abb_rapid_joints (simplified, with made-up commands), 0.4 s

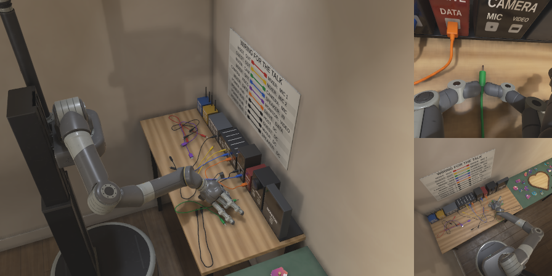R joints 87 112 65 103 31 -49 -22, 662 -278 10, 71 -19 -68, -13 -98 14, 4, tips 0 -16 159, 30 113 166, 0 11 161, -30 120 161. Torso joints 924. Base. Camera 156 -1349 1382, 26 72 -64, 94 -35 -1
MoveAbsJ [86.8,111.6,65.3,102.7,30.9,-49.1,-22.5], v10, fine, tool0;
g_MoveTo 3.7;
Set_thumb [0.0,-15.6,158.6];
Set_index [30.3,112.9,166.0];
Set_middle [0.0,11.4,160.7];
Set_ring [-30.3,120.0,160.7];
Set_torso [924.1];
Set_base [0.0,0.0,0.0];

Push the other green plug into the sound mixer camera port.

MoveAbsJ [86.9,110.2,65.9,104.9,32.6,-50.4,-21.5], v40, fine, tool0;
g_MoveTo 0.0;
Set_thumb [0.0,1.5,147.2];
Set_index [30.3,99.8,173.5];
Set_middle [0.0,-15.0,141.1];
Set_ring [-30.3,111.7,167.0];
Set_base [0.1,0.0,0.0];
